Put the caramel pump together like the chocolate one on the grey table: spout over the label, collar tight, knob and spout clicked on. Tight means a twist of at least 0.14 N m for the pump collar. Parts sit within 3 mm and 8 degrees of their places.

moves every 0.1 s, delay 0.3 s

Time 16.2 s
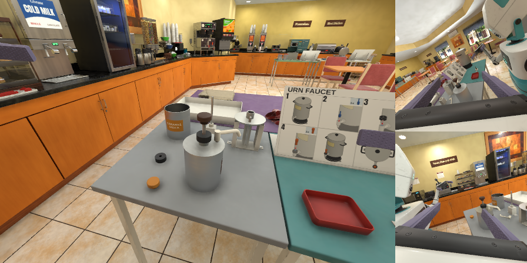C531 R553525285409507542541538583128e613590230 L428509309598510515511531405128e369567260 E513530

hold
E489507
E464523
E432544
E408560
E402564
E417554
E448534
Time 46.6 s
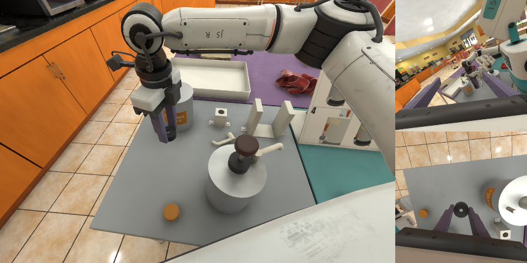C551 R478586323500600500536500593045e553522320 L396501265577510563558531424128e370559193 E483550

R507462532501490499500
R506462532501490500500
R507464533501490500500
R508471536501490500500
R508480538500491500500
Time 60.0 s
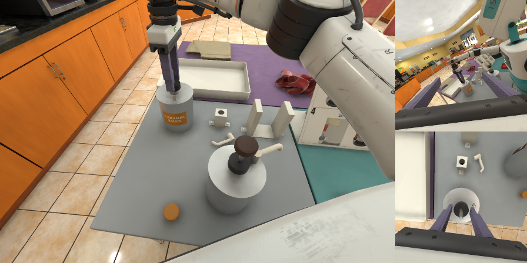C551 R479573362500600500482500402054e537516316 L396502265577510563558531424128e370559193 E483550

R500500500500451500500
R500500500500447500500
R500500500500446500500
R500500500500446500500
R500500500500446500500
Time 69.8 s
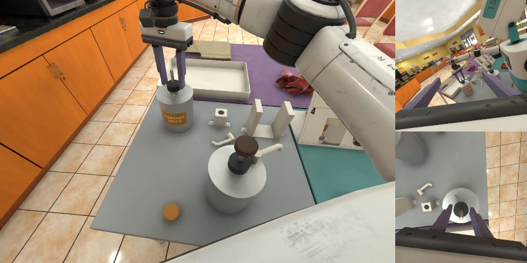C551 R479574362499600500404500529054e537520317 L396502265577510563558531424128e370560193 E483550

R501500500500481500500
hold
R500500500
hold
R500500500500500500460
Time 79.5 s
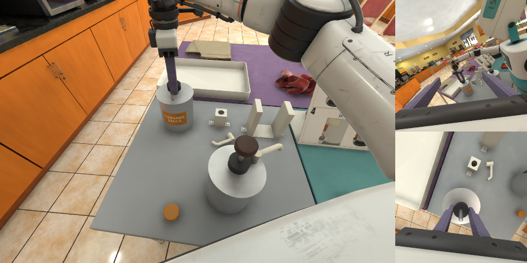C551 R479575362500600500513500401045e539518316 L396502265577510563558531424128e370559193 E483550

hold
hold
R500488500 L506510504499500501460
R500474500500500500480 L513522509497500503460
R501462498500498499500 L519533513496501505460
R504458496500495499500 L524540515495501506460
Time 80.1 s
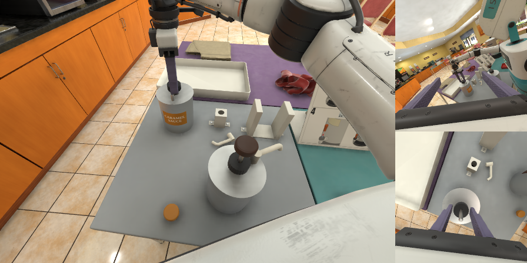C551 R479575362500600500513500401054e539518317 L397502265577510563558531424128e370559193 E483550

R508468493502490499500 L526544517494501506463
R513483490503485499500 L526544517494501506500
R516491489503483498500 L526544517494500507500e507510494
R516494488503482498500 L526544517494500507500e506508493
R515495487503481498500 L526545517494501506500e504505495
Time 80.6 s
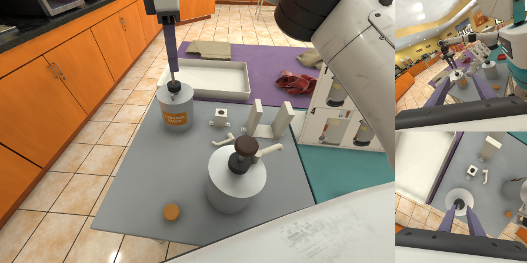C551 R482556359501600502524502403034e537509314 L409523273577523560554529421068e374568194 E483550

R515495488502482498500 L525545517494501506500
R515495489502482498500 L525544517494500507500
R515495488503482498500 L525544517494500507500
R515495488503482498500 L525544517494501507500
R514495488502482498500 L525544517494501507500
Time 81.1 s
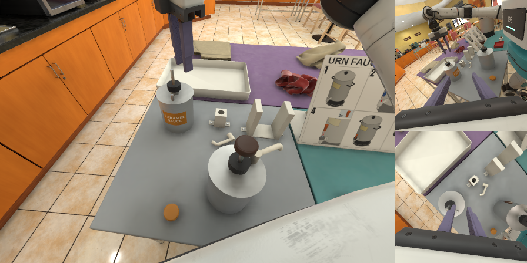C551 R490553353502600509556506418034e553506315 L424547283573539556549526417068e377573191 E483550

R514495488502482498500e520495497 L525543516493500507500
R515495488502482498500 L527543514493500507500
R515495488503482498500 L530541508492500509500e493494525
R514495488503482498500 L533538500490500511500e498506536
R514494488502482498500e520497494 L534532491489501513500e503513543
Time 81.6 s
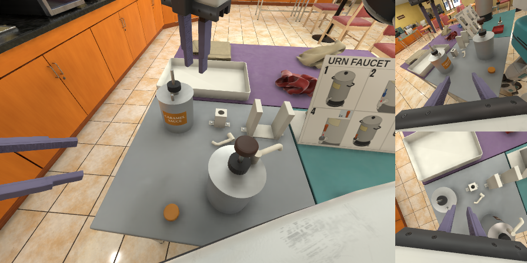C551 R499550346501599516582508443034e565504314 L438572292568555548544522413068e373568193 E483550

R514494488502482498500e521492491 L534525484488501514500
R515495488503482498500e521494491 L533519478487501514500
R515495488503482498500e521499493 L532515474487501513500
R514495487502482498500 L531513473488501513500
R514495487502482498500 L531513474488502513500
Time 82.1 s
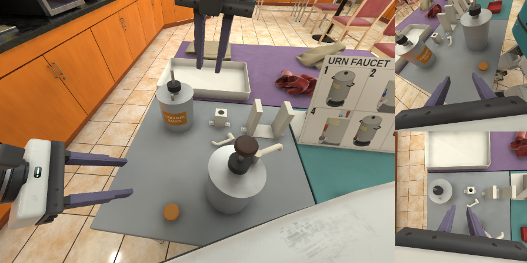C551 R506547339498598522597507476034e577502311 L458590288554577533538513409068e374571214 E483550

R514495488503482498500 L529520479490502511500e529500552
R514495488503482498500 L526527486492501509500e524501536
R513495487502482498500 L518527493495500505500
R513495488502482498500 L511522499
R512495489502484498500 L505513501
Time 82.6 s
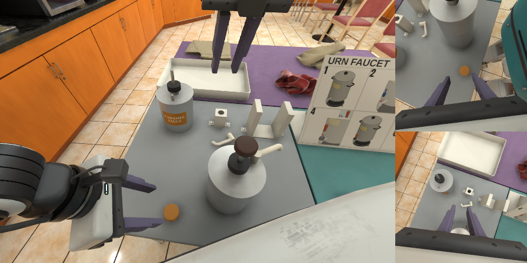C551 R514544332493596527599504512034e589503307 L474600275534593515534502406068e387575245 E483550

R510496490502487498500
R506498495501493499500
L500500500
hold
hold
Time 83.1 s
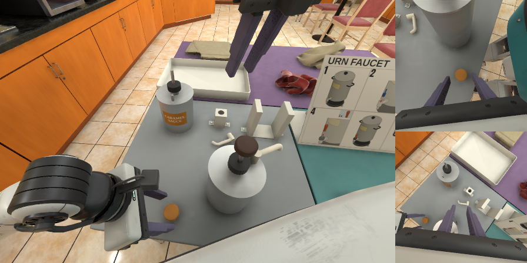C551 R521542326488595528592500540034e598506303 L479608274532594512535500406068e392578249 E483550

L503509501
L506517503
L507518503
L506516502
L504510501
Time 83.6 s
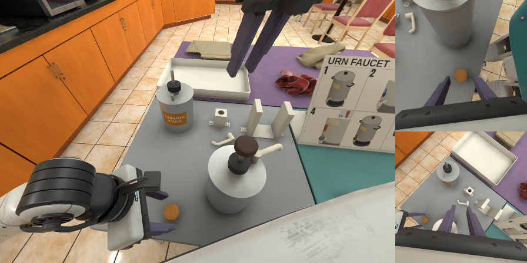C551 R521542326488595528592500540034e598506303 L480611275532594512534500406068e393579248 E483550

L501503500
hold
L500500500500500500460
L500500500500500500460
L500500500500500500460
hold
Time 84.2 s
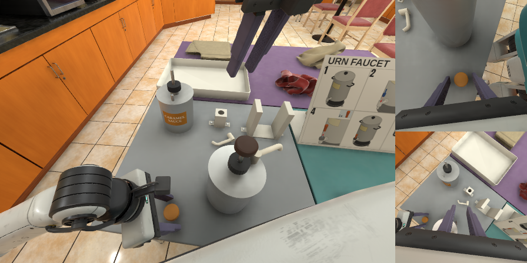C551 R521542326488595528592500540034e598506303 L482616275532594512534500406068e394582246 E483550

L500500500500500500460
L500500500500500500460
L500500500500500500490
L500500500500500500490
L500500500500500500490
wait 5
L500488500
L499475502
L499467512500497500500
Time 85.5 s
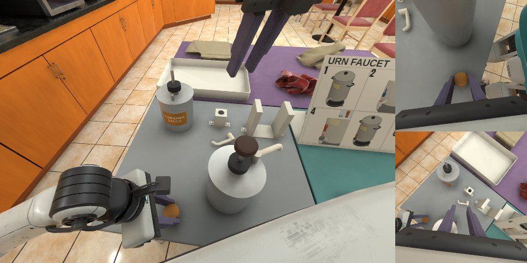C551 R521542326488595528592500540034e598506303 L482616275532594512534500406040e394582246 E483550

L499463523500494500500e502471529
L498466534500491500500e500465529
L497470542500489500500e500464525
L496472545500489500500e503468521
L497472546500489500500
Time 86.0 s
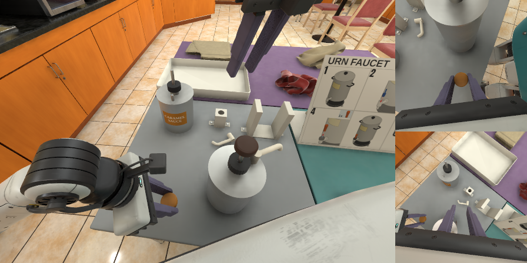C551 R521542326488595528592500540034e598506303 L481603281531594514539500408040e395574256 E483550

L497472546501488500500
L497472545501488500500e509473517
L496472545501488500500e506466515
L496472545501488500500
L496471545501488500500
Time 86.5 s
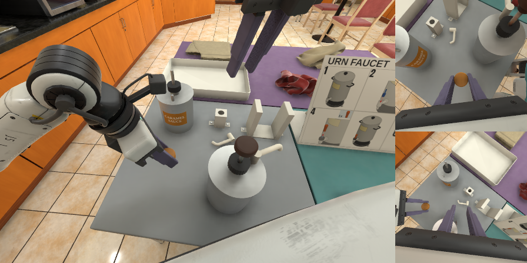C551 R521542326488595528592500540034e598506303 L480587305528594519558499418040e399558268 E483550

L497472545501488500500
L497472545501489500500
L496472545501489500500
L496472545502488500500
L496474542502488500500
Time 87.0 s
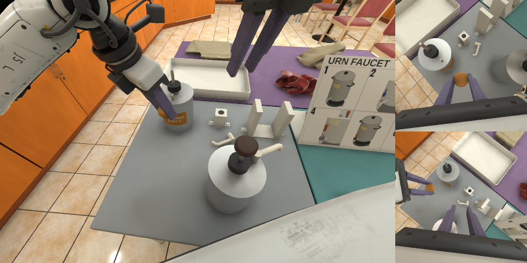C551 R521541326488595528592500540034e598506303 L478570330523594524575499434040e407541277 E483550

L497480533501491501500
L498486524501494501500
L499493513
hold
L499501500501500500500
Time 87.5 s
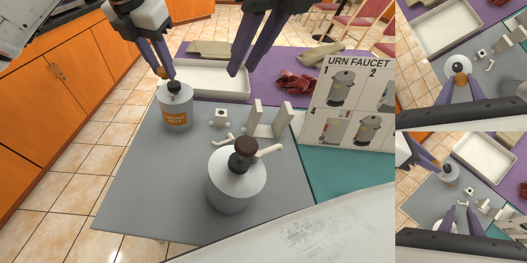C551 R521541326488595528592500540034e598506303 L476556353517594528587499450040e421527282 E483550

hold
hold
L504501507
L508503514
L509504516
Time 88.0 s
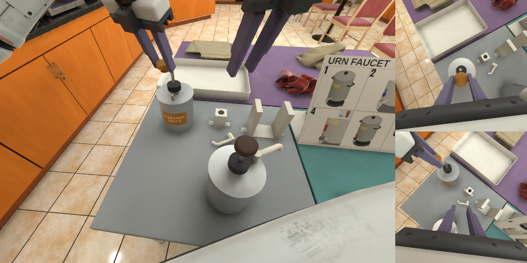C551 R521541326488595528592500540034e598506303 L475554356516594530588500452040e423525283 E483550

L507504515
R500500499 L504504509
L501506503
L500508500
L500507500
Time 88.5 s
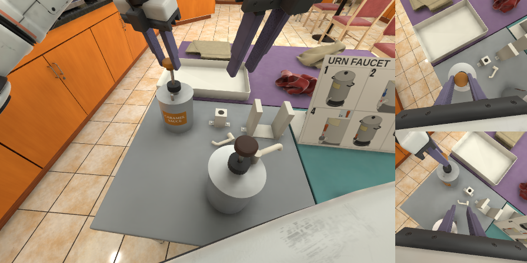C551 R521542326488595528592500540034e598506303 L479556362516594530588500452040e432523284 E483550

L500504500
hold
hold
hold
L500505500
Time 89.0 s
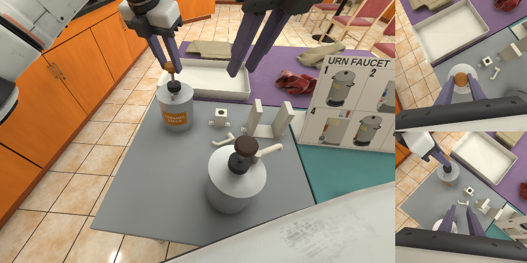C551 R521542326488595528592500540034e598506303 L479559363516594530588500452040e431525284 E483550

L501510501
L501511501
L500515502
L499516502
L499514502
L499508501
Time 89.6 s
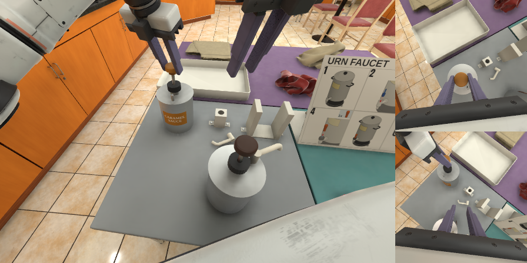C550 R521541326488595528592500540034e598506303 L480560364517594531588500452040e431526285 E483550

L498501500
L498493500
L499486500
L500482499
L500484499
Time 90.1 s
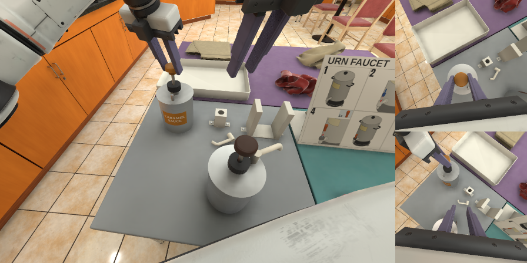C551 R521542326488595528592500540034e598506303 L479560363517594531588500452040e430525284 E483550

L500490500
hold
hold
hold
L499507500
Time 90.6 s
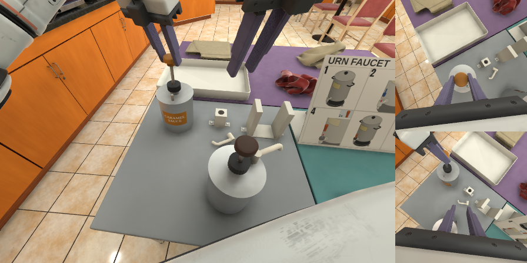C551 R521541326488595528592500540034e598506303 L479553363516594530588500452040e433520284 E483550

L499514500
L499516500
L500514500
L500508500
hold
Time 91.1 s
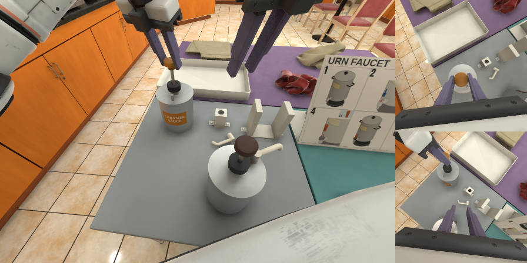C551 R521542326488595528592500540034e598506303 L479557363516594530588500452040e432522284 E483550

hold
L500500499500500500528
hold
L499500500
hold
L500500500
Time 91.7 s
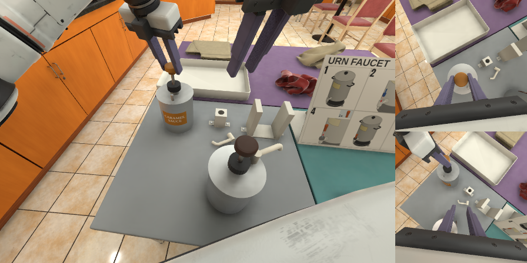C551 R521542326488595528592500540034e598506303 L479560363516594530588500452040e431525284 E483550

hold
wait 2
R500508501499506501503 L498489496
R500515503498512501500 L495478490500499500466
R501520503497515501500 L488478478500495500500e480497496
R501522503496517501500 L482485466500492500500e468507494
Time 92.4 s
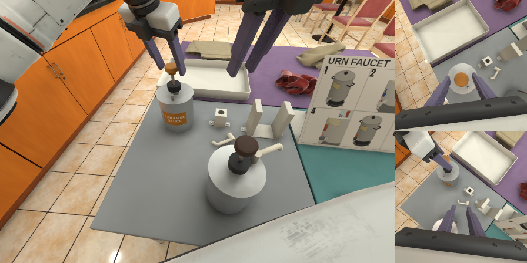C551 R521542326488595528592500540034e598506303 L479560363516594530588500452068e431525284 E483550

R500522503496518502500 L477494458500489500500e458507489
R500522504497518502500 L475502453499486500500e452498482
R501522503497517501500 L475506451498486500500e452488476
R500522503496517501500 L476506453498487500500e459486475
R500523503496518501500 L480505462498489500500e471487479
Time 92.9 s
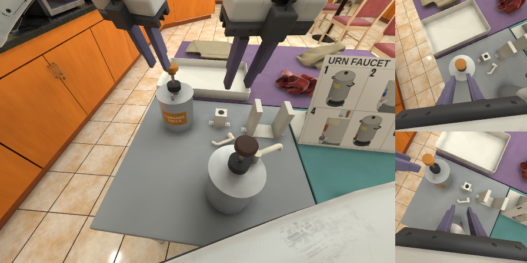C551 R521552328493597525599504512037e598509304 L472551349513593533593501463034e417525280 E483550

R501522503497518502500 L487504474498492500500e481489484
R501522504497517502500 L494503486498496500500e491494492
R500522504497517501500 L498501495e498498498
R500523503496517501500
R500523503496517502500
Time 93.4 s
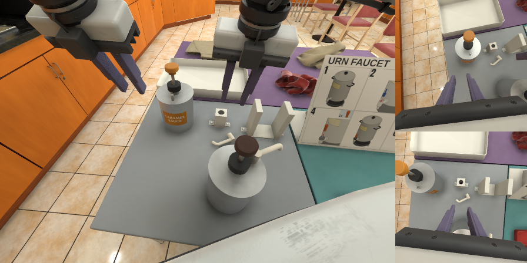C551 R521565329498598519597506477037e596512307 L460553327505594535599500484034e397519269 E483550

R500522503497518502500e497505503
R500522503497518501500
R500522502497517501500
R499522502496517502500
R500522503496518502500
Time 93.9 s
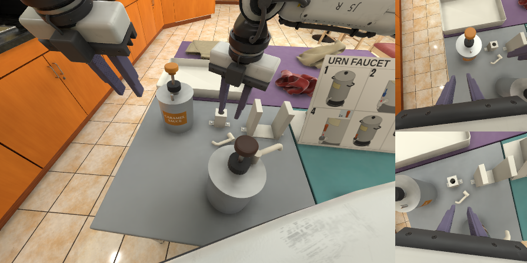C551 R521578331501599513584506445037e594516309 L460554326505594534599500485034e396518268 E483550

R500522503497518502500
R499522503497517501500
R499523503497517501500
R500530503497515501500
R500536502498511502500
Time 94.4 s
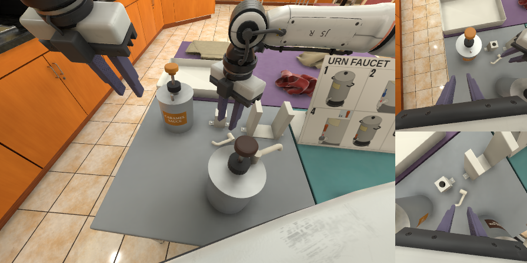C551 R521590333501600505560503420037e593521311 L460554326505594534599500485034e396518268 E483550

R500533501499506501500e498510502
R500525500
R499513500
hold
hold
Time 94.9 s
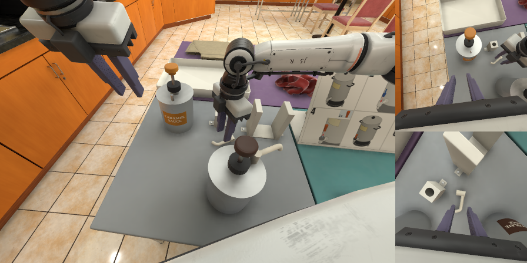C551 R521607334500600500539500408037e592528312 L460554326505594534599500485034e396518268 E483550

hold
R501508499
R501516498
R501519498
R500516499
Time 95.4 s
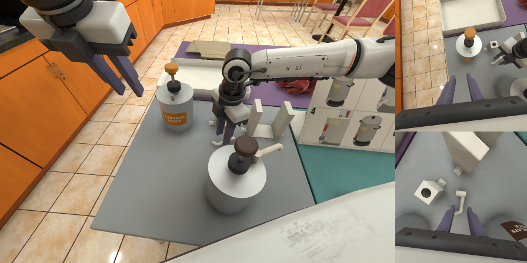C551 R521611334500600500539500408037e592529313 L460554326505594534599500485034e396518268 E483550

R500509500
hold
hold
R500500500500500500463
hold
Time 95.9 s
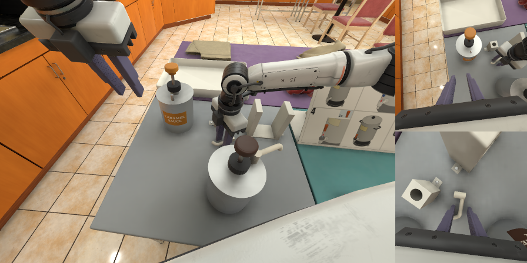C551 R521618333500600500539500408037e591533313 L460554326505594534599500485034e396518268 E483550

hold
hold
hold
hold
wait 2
R500488500 L503497496501506501500
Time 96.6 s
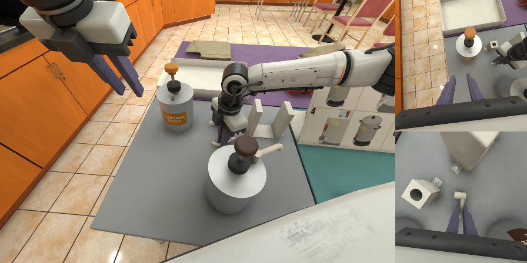C551 R521618333500600500539500408011e591533313 L460554326505594534599500485034e396518268 E483550

R499474499499500500500 L506493492502513502500
R494465494494502500500 L507491489503516502500
R488462488489505499500 L508491488504517502500
R483465484486507499500 L508491488504518502500
R481470482484507499500 L508490487503519502500
R480472482483508499500 L509490487503519502500
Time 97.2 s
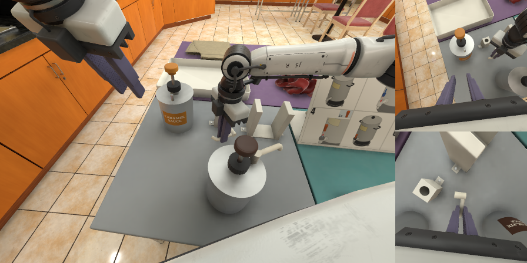C551 R519606331500600494537495407010e591529313 L462551322509593536594504466034e395518267 E483550

R480473482482508499500 L509491488503518502500
R480472481483508499500 L509491488503518502500
R480472481483508499500 L508491487503518502500
R480472482483508499500 L508490487504518502500
R480472482483508499500e481492503 L509491487504518502500
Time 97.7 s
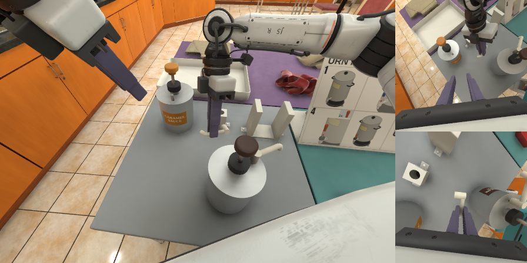C551 R509589321499593463523464409010e580525317 L467545315518591537576511436034e393518265 E483550

R479471482483507499500e481485501 L509491487503518503500
R479471483483508499500e482484500 L508491486503518503500
R479471483483508499500e484487499 L508490487503518502500
R479470483483508500500e485488499 L509491487503518502500
R479470484483508499500e487489498 L509491487503519502500
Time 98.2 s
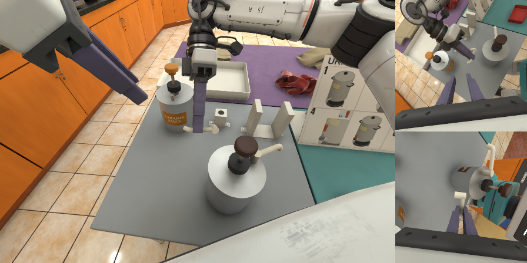C551 R497574311493576436509436423010e569522319 L472540308527589536549520415034e392517264 E483550

R479470484483508499500e487492499 L508490486504519502500
R478470484483508499500e490495499 L508491486504518502500
R479470484483508499500e493499500 L508491486503518503500
R482473487485507500500e496498499 L509491486503518503500
R486479490488506500500e497496499 L509492487503518502500
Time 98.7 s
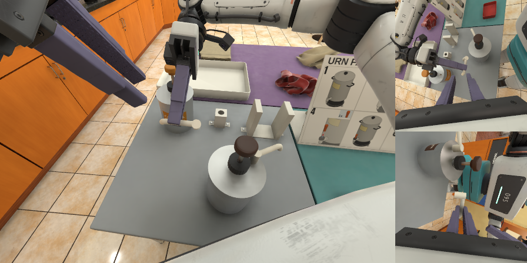C551 R485557302483552417497415447010e561515318 L476535300535588531515528405034e392517264 E483550

R492488494493503500500e498497499 L511501491503516502500
R497497498498501500500 L514511495502512501500
L513519501501507501500
L511521504
L506513503
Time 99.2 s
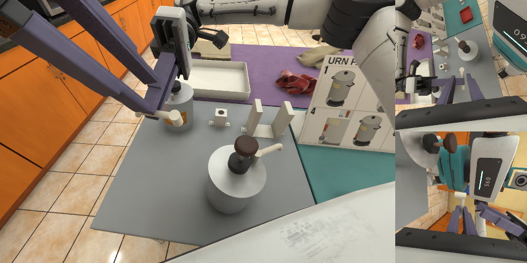C551 R478545297475534409492406467010e558513318 L482532294540588525482534408034e395517267 E483550

hold
hold
L503507502501500500500
L507514504
L508516504501499500500
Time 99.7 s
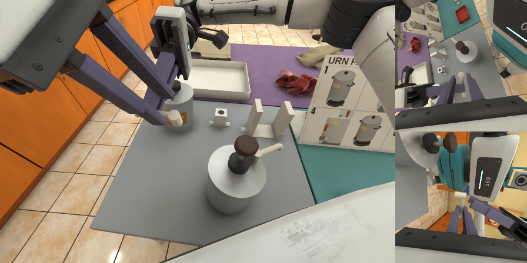C551 R478546297474534410492406467010e558513318 L486539295540588523478534408034e397521269 E483550

L507515504
L506514504
L505512503
L503507502
hold
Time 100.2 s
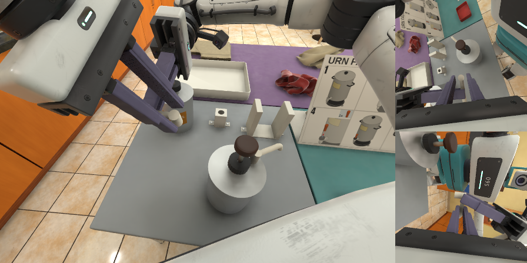C551 R478546297474534410492406467010e558513318 L489546297540588525479535409034e398524271 E483550

L500500500
L500500500500500501466
hold
L500500500500500500500
hold
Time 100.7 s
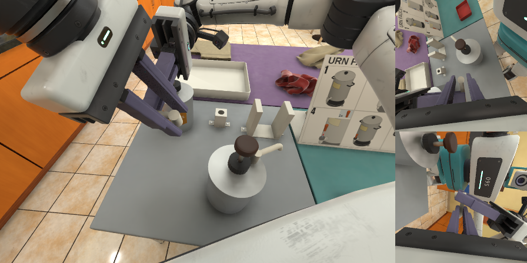C551 R478546297474534410492406467010e558513318 L490549297540588525479535409034e398526271 E483550

hold
hold
hold
hold
R500500500500500500523
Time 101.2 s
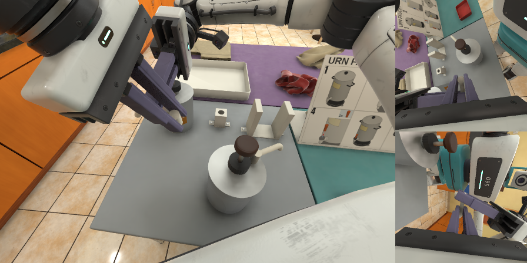C551 R478546297474534410492406467010e558513318 L490549297540588525479535409018e398526271 E483550

hold
hold
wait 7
R503496510
R507491520
R514488521502497501500
